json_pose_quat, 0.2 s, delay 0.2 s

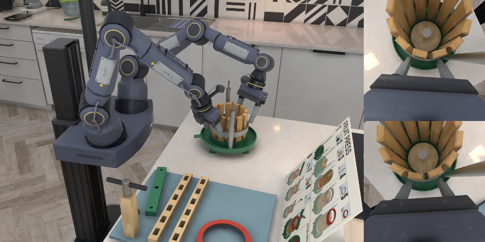R 478 -93 92, 26 32 -91, 78 -63 0, 68. L 579 32 93, -26 -32 -91, -78 62 0, 69. Base. Camera 643 -1261 789, -21 85 -49, 97 23 -1
{"right": {"position": [0.478, -0.093, 0.092], "rotation": [0.093, -0.882, -0.420, -0.191], "gripper": 0.068}, "left": {"position": [0.579, 0.032, 0.093], "rotation": [0.189, 0.424, -0.881, 0.092], "gripper": 0.069}, "base": [0.000, 0.000, 0.000]}

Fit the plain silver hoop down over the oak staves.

{"right": {"position": [0.479, -0.091, 0.066], "rotation": [0.093, -0.881, -0.420, -0.195]}, "left": {"position": [0.577, 0.030, 0.068], "rotation": [0.194, 0.421, -0.882, 0.092], "gripper": 0.068}}
